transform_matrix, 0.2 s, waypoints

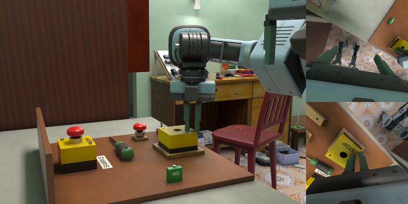R 349 -353 87, 0 0 -100, -64 77 0, 14. L 359 -69 275, 0 0 -100, 0 -100 0, 110. Base. Camera 936 244 312, -60 -78 -19, -79 61 -1
right matrix: -0.766 -0.643 -0.001 0.349 -0.643 0.766 -0.004 -0.353 0.003 -0.002 -1.000 0.087; gripper: 0.014
left matrix: 1.000 0.000 0.000 0.359 0.000 -1.000 0.000 -0.069 0.000 0.000 -1.000 0.275; gripper: 0.110
base: 0.000 0.000 0.000

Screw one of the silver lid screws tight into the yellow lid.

right matrix: -0.772 -0.636 -0.001 0.349 -0.636 0.772 -0.003 -0.353 0.003 -0.002 -1.000 0.087; gripper: 0.000
